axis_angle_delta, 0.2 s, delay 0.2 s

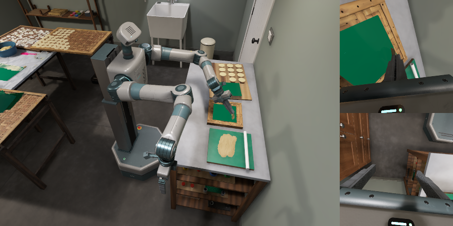R 496 -637 1049, 0 0 -100, 0 100 0, 128. L 791 13 936, 65 -18 -74, 72 -20 67, 2. Base. Camera 637 -1054 1971, -19 66 -72, 96 26 -1

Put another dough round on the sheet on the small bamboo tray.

right position: 0.0 0.0 0.0; rotation: -0.68 -0.74 0.01 0.1
left position: -2.9 0.8 -3.0; rotation: -0.13 0.93 -0.35 0.2; gripper: 0.4
base: 0.0 0.0 0.0
